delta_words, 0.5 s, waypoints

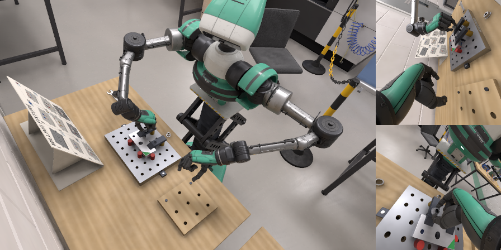R -69 875 724, 0 100 -1, 82 0 57, 7, tips 15 31 124, 15 64 126, 6 44 74, -10 40 66, -22 39 59. L 117 819 476, -42 82 -39, 86 22 -46, 32, tips 15 -14 124, 15 -79 125, 6 -44 74, -10 -40 66, -21 -39 60. Base. Camera 970, 11 75 65, 99 -14 0

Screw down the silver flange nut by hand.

R left 1 down 1 cw 58 close 7t501507499i501491498m500500497r500500498l501500498 L left 1 away 1 tipaway 0 close 1t500499500i500500500m500500500r500500500l500500500 B500500500
